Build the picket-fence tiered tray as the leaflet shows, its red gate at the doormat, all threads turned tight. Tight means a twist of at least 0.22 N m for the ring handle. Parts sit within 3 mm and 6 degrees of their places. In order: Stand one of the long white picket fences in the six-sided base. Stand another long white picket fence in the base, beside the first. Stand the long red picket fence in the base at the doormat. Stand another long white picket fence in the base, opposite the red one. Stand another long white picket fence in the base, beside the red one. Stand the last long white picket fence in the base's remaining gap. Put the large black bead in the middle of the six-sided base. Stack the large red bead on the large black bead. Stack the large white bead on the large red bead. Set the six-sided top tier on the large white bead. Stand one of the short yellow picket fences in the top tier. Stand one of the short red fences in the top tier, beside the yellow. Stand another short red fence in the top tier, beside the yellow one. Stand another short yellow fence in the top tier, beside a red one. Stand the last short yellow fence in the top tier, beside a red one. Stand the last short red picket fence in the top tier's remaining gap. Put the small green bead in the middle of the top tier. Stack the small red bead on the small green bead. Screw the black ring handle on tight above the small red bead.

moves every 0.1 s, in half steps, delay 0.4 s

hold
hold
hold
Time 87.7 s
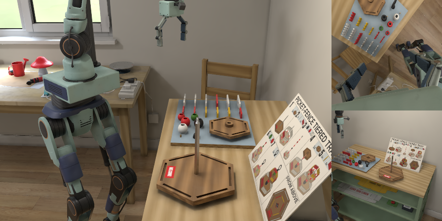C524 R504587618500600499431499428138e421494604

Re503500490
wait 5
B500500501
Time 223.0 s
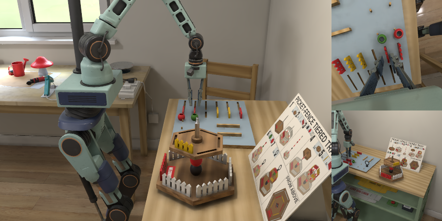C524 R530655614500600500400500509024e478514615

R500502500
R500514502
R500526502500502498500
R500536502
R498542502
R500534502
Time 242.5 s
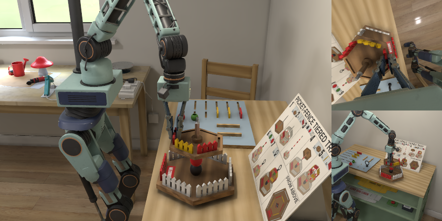C524 R504629489500600501401500514016e474513557

R502460504
R512448525500498500500
R527450550
R541472575
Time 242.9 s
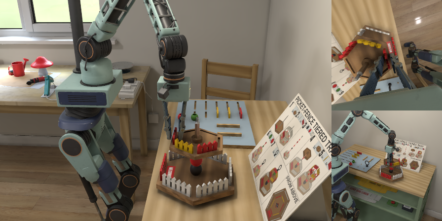C524 R504629489500600501401500514024e474513557

R549496587
R550512593
R550516593502498500500
R548518591
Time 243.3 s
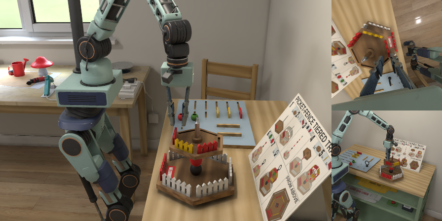C524 R508619496500600500401500513024e471508563

R550520591
R550520593
R550518591500498500500
R548518591e517508543
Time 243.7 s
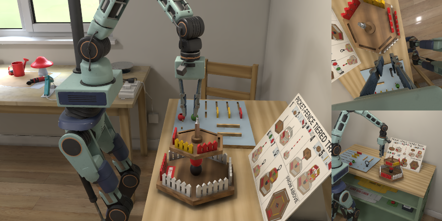C524 R519621516500600500401500512024e471506573

R548520591
R550520591
R550518589
R548518589502498500500
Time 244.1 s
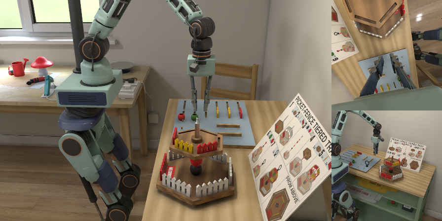C524 R530625536500600500401500511024e473506581

R548520591
R550520593
R550520593500498498500
R550518593
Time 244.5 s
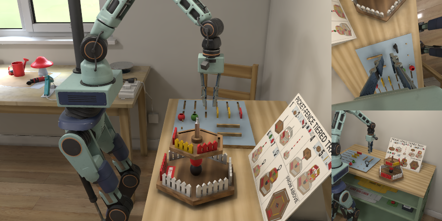C524 R539629554500600500401500511024e477509591

R550518591
R548520589
R548524589
R548532591500498500500
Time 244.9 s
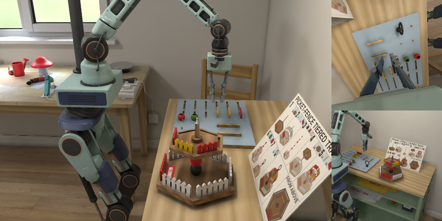C524 R551634576500600500400500510024e483513599

R545538583
R536546566
R527550550
R516546529
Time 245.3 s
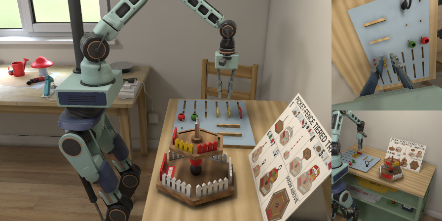C524 R562638596500600500400500510024e488521608

R509538517
R504528506
R502520500
R500510498
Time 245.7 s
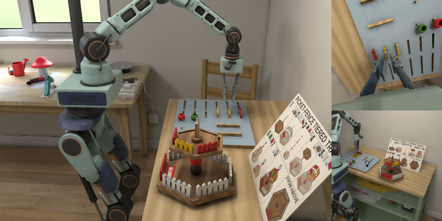C524 R570649609499600499400499509024e495531615

R500504500
hold
hold
hold
